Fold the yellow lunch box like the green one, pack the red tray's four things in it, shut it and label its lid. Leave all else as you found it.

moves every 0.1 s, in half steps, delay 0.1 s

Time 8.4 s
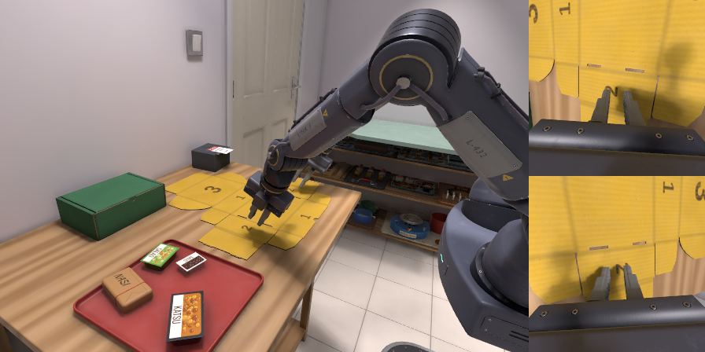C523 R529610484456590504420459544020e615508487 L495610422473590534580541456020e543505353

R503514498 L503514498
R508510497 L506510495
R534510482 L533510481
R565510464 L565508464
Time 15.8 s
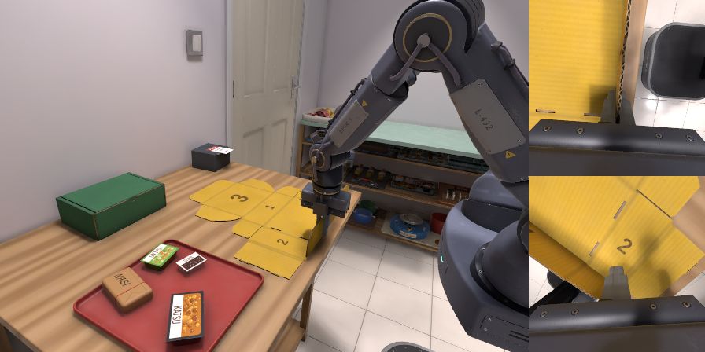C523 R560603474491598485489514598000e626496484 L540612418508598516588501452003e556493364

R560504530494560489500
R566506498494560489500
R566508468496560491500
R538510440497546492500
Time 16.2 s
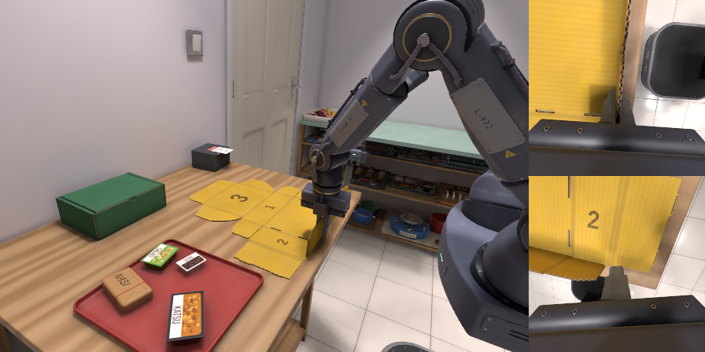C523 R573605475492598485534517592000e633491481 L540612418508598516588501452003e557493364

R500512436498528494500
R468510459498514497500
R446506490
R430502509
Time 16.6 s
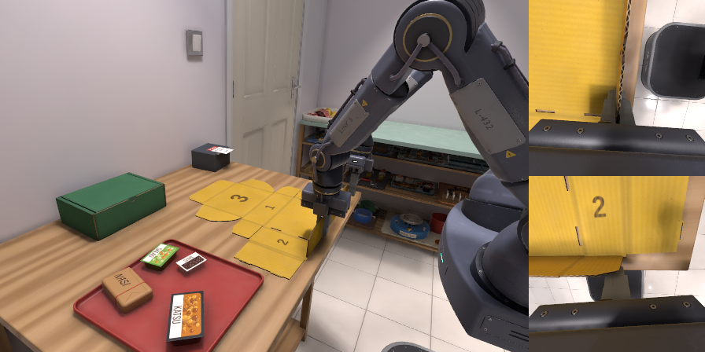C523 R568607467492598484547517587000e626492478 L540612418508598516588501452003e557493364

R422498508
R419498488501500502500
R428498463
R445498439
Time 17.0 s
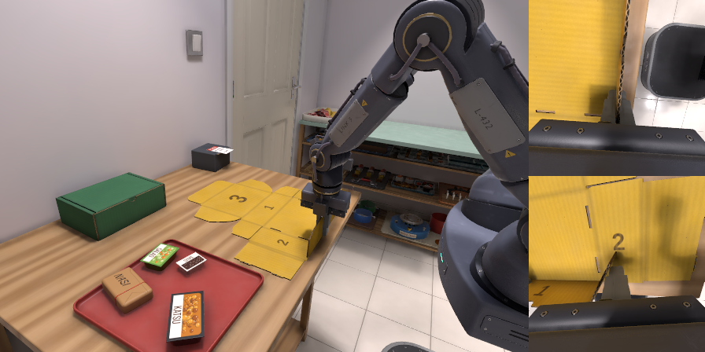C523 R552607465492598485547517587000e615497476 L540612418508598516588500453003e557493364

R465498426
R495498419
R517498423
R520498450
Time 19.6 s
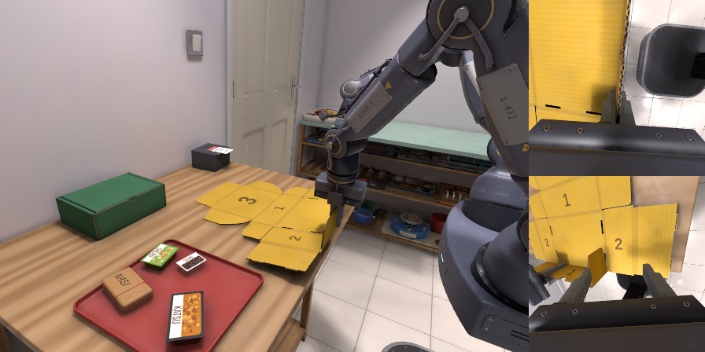C523 R558584479486586451547549573089e632497488 L551601412508598515588500453003e566484356

R435556513477502499500e438588544 L575474457
R461574501487502500500e453576534 L551482472
R483584490
R487572475 L503500498
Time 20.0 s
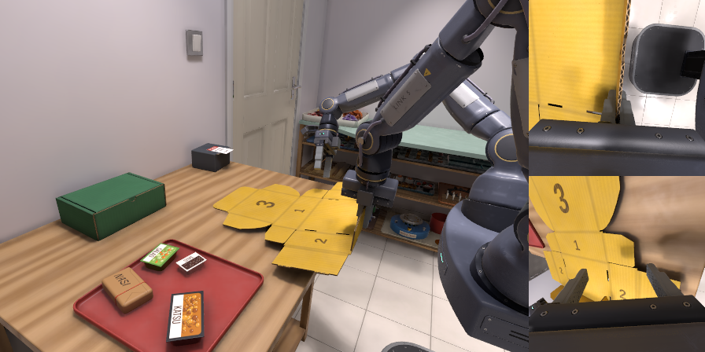C523 R548599480486580442548557567089e622512495 L561597407508598515588500453003e572479350

R481550461
R476520453 L502500499500502500500
R476504451 L502502499
R485498466 L502516499
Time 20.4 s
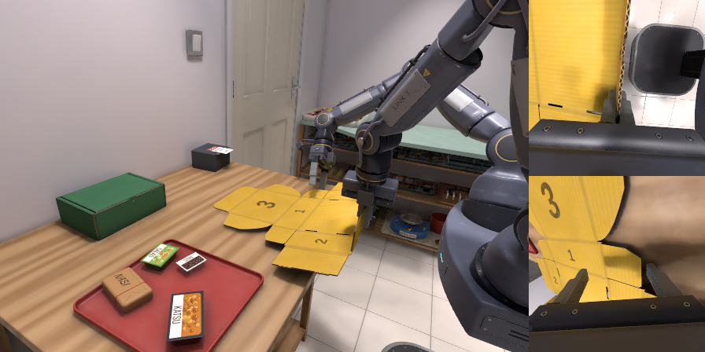C523 R543606471485581443548556567090e617515494 L561598406508599515588500452003e572479350

R495496484500498500486 L500532500
R500494490499486498500 L502540503502502499500
R500492490498474497460 L503542500
R494488489501474484500 L502542499
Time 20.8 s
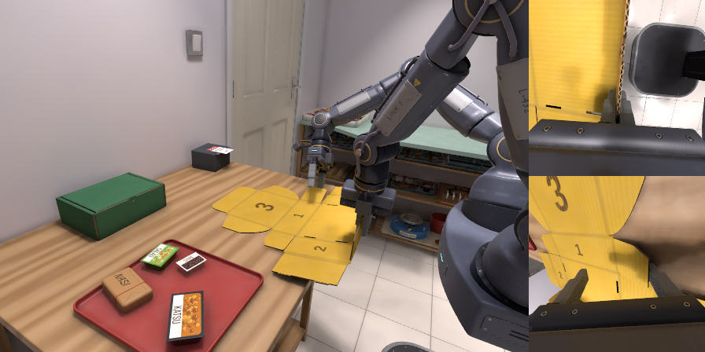C523 R543605469495581441541555573084e614517492 L561607407508598515588500453003e568482356

R488488491504480472460 L502540499
R488494494505484466460 L502524499
R493506500504484465460 L502510499
R495510504505486464465
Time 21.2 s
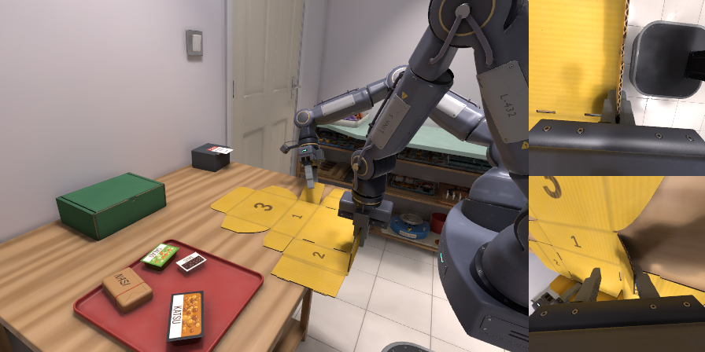C523 R540604468518581444543544579034e600525485 L561611407508598515588500453003e565485360

R497512502508488467500
R500506500507492480500
hold
hold
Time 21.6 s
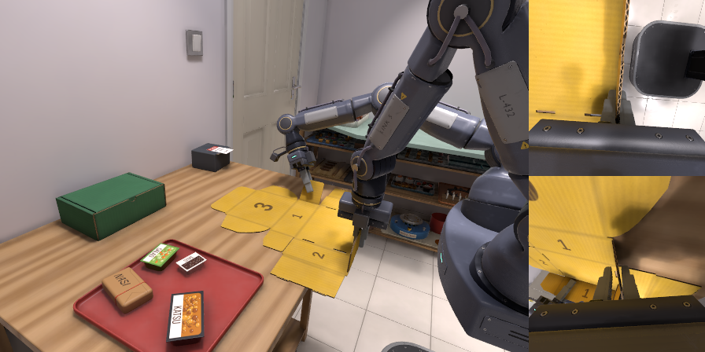C523 R540606469534579449545534583013e592534479 L561611407508598515588500453003e565485360

hold
R502500499500500500486
hold
hold
R502498499
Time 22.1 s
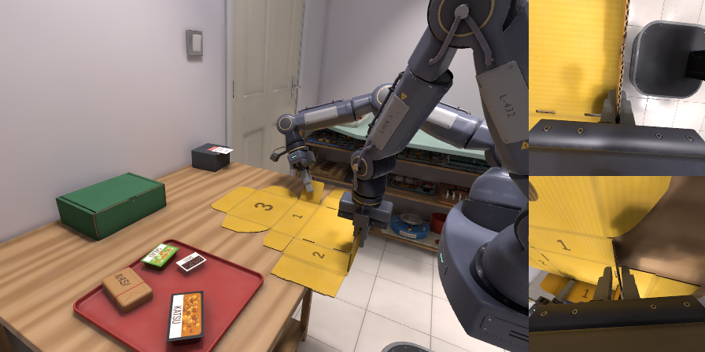C523 R540606469534579449545534583011e592534479 L561611407508598515588500453003e565485360

hold
hold
hold
hold
R502494499508500514500 L500498500
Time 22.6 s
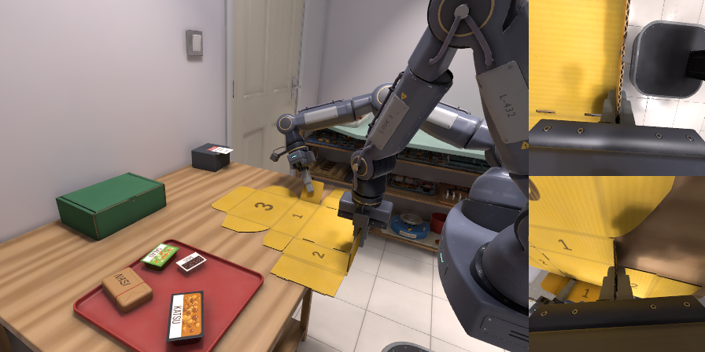C523 R540606469534579449545535583002e592534479 L561611407508598516588500453003e565485360

R505486496515500527500 L497498502
R505484496521500535500 L494498502
R505484496521500535500 L492500503
R504488495518500534500 L492500503
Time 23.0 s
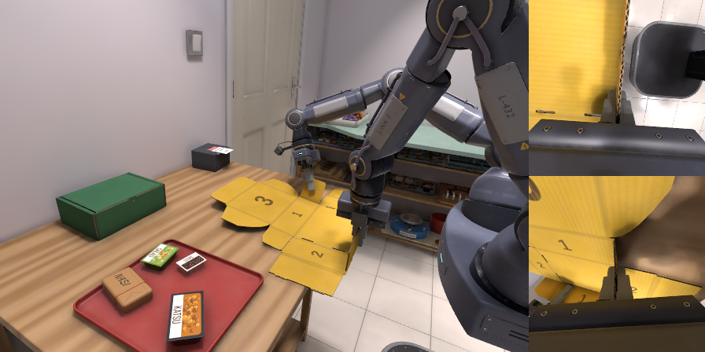C523 R540604468518589458539533586002e601517481 L559611407509598516588500452003e564486360

R505488496519500536500 L494500505
R506490495519500536500 L494498505
R506490495519498536500 L494498505
R506492495518498534500 L494498505
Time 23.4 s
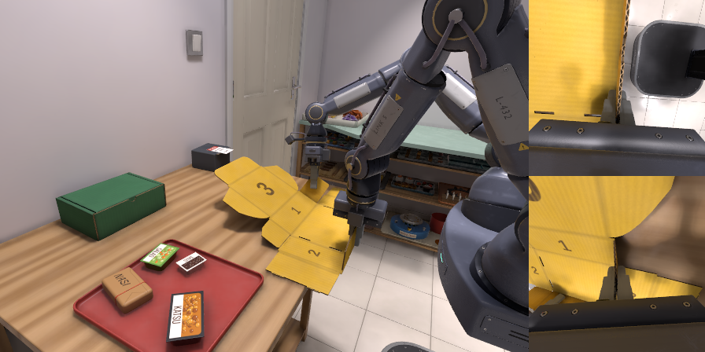C523 R541602468495595470531530590002e612503480 L558611408509598515588499452003e563486360

R506494495518498534500 L494498505
R508496494518498534500 L492498503
R508496494519498533500 L492498503
R508498494519500533500 L494498505
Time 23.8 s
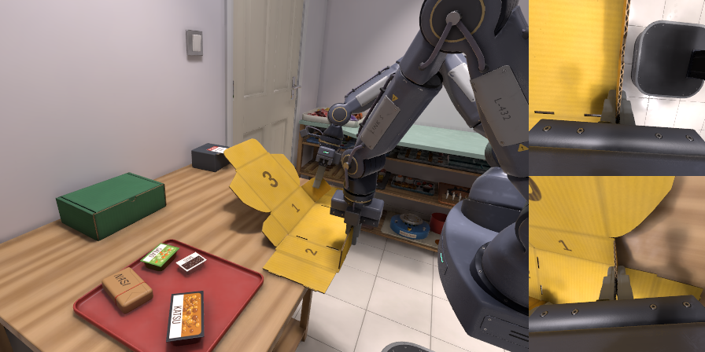C523 R543601467471594483524525594002e621495478 L556611409509598515588499452003e562487360

R508500494519500533500 L494498505
R508500494521498535500 L492498506
R507502492519498533500 L492500503
R507504492518498534500 L492500503
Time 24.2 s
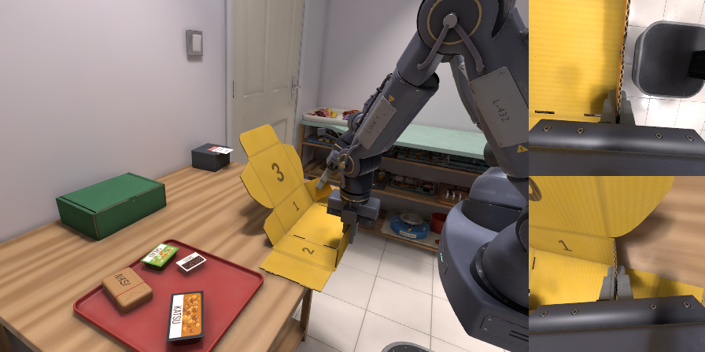C523 R544601466448586496520516597002e622488469 L554611410509598515588499452003e561488360

R508504491517498533500 L495498504
R510504490518498531500 L498498504
R512506489519498533500
R513508490519498533500
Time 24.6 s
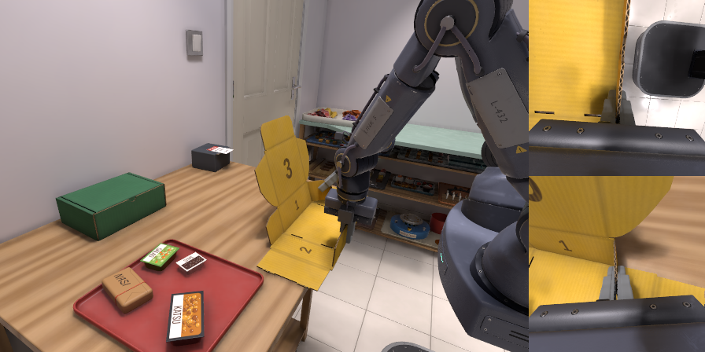C523 R546602465427568507517507598002e613488457 L553611410509598515588499452003e561488360

R511510492518498531500
R508514494513498520500
R504516495
R503512498
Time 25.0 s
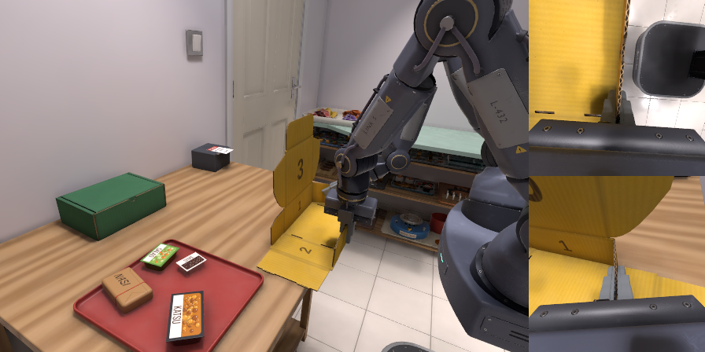C523 R548604464418556512516502599002e605493455 L553611410509598515588499452003e561488361

hold
hold
L501498502500500500521
hold
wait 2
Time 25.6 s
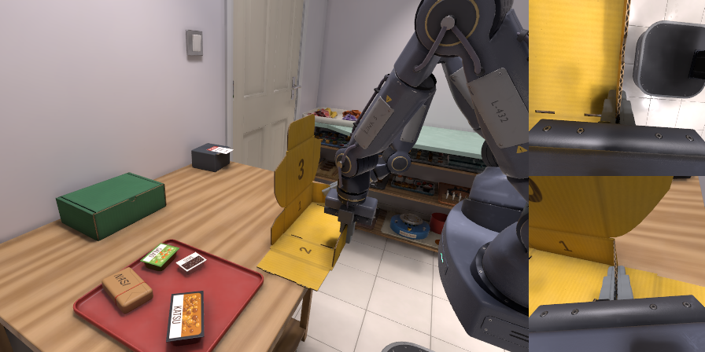C523 R548604464418555512516502599002e605494455 L553611411509598515588500452005e561488361

hold
R502512499
hold
hold
L501474494
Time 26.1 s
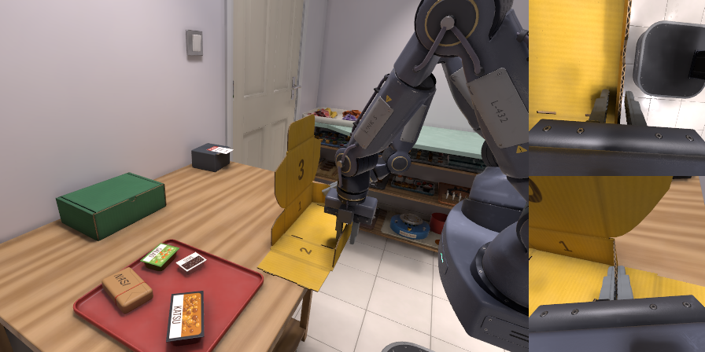C523 R548604464418555512516502599002e605494455 L553611411509598515588500452024e561488361

L499432488
L502408476500496500476
L507418460499488498500
L513446440498478497500
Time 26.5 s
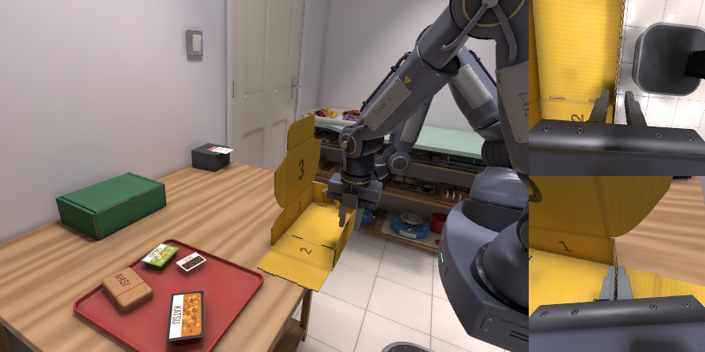C523 R548604464418555512516502599002e605494455 L554596406508598515589499455024e570481348

L517480428498468494500
L515510432497462492500
L505528446497462492500
L497538462498460491500
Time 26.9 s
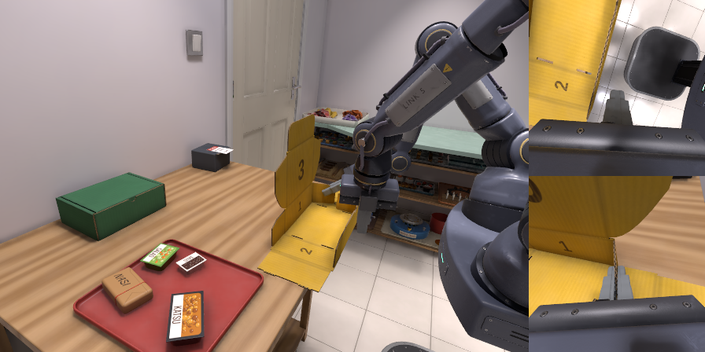C523 R548604464418556512516502599002e605494455 L556597392509598516598494483000e575478340

L489544476501462492500
L475536483501462492500
L460522487500462490500
L451508494500462490500
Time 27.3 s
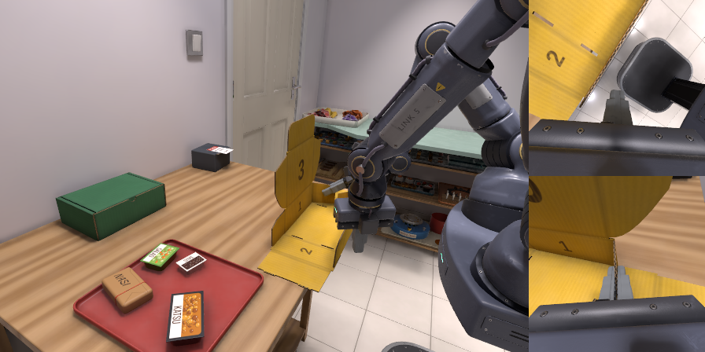C523 R548604464418556512516502599002e605494455 L551604388511598519599487507000e569481341

L447502502500462490500
L450500512500464490500
L452498523500462490500
L462498533500462490500
